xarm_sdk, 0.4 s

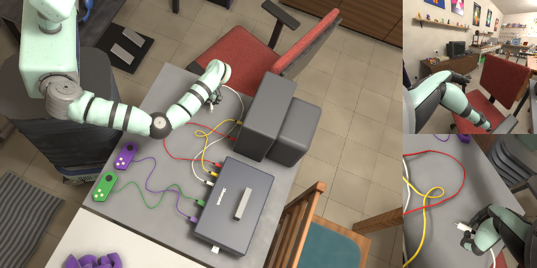R 592 -173 49, 43 -22 -87, -83 28 -48, 2, tips 14 28 90, 16 48 92, 5 38 53. L 480 281 235, 36 -67 -65, -89 -45 -3, 81, tips 13 10 103, 18 -89 104, 3 -89 105. Base. Camera 398 -811 1305, 10 38 -92, 99 -13 5
right.set_servo_cartesian([591.5, -172.9, 49.2, -151.2, -3.7, -110.3])
right.set_gripper_position(19)
right.move_thumb(14.4, 28.3, 90.3)
right.move_index(15.6, 47.5, 91.9)
right.move_middle(5.4, 37.8, 53.1)
left.set_servo_cartesian([480.1, 281.2, 234.9, -177.1, -49.2, -65.3])
left.set_gripper_position(850)
left.move_thumb(12.7, 10.3, 103.3)
left.move_index(17.8, -89.0, 104.3)
left.move_middle(3.4, -89.5, 105.3)
base.move(0.0, 0.0, 0.0)

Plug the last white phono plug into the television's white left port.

right.set_servo_cartesian([612.5, -216.6, 50.9, -150.5, -16.1, -81.5])
right.set_gripper_position(6)
right.move_thumb(15.0, 34.1, 87.9)
right.move_index(16.5, 42.1, 89.3)
left.set_servo_cartesian([480.0, 281.2, 234.9, -177.1, -49.1, -65.3])
base.move(-0.1, 0.0, 0.0)
